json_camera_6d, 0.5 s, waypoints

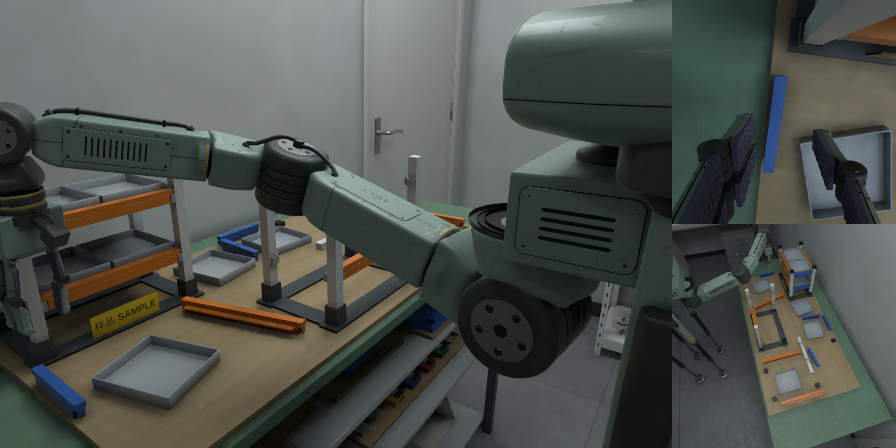R -412 119 675, -2 94 34, 50 -28 82, 46. Base. Camera 461, -1 -95 -31
{"arm": {"position": [-0.412, 0.119, 0.675], "rotation": [-0.864, -0.186, 0.468, 0.503, -0.280, 0.817], "gripper": 0.046}, "base": [0.000, 0.000, 0.000]}

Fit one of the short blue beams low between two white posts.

{"arm": {"position": [-0.420, 0.186, 0.690], "rotation": [-0.787, -0.259, 0.560, 0.615, -0.252, 0.747], "gripper": 0.046}, "base": [0.000, 0.000, 0.000]}
